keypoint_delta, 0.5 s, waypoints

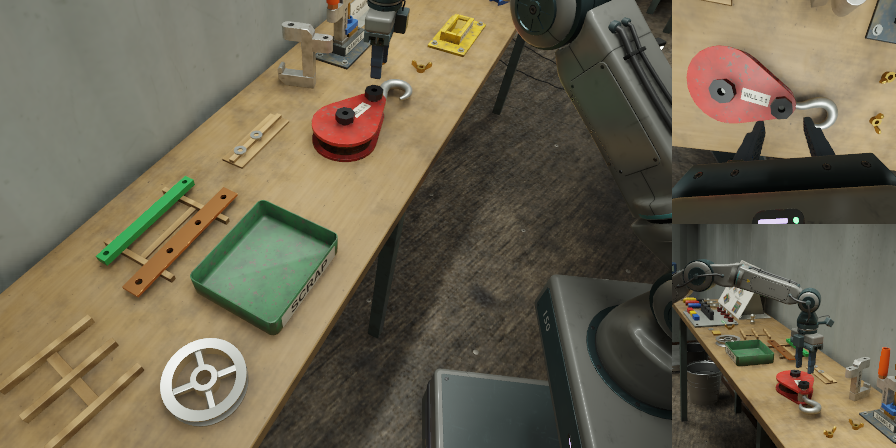R 92 509 835, 0 100 1, 27 -1 96, 50. Camera 639, 1 77 64, 100 -1 0

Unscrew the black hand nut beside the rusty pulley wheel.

R493563498500500501501499501
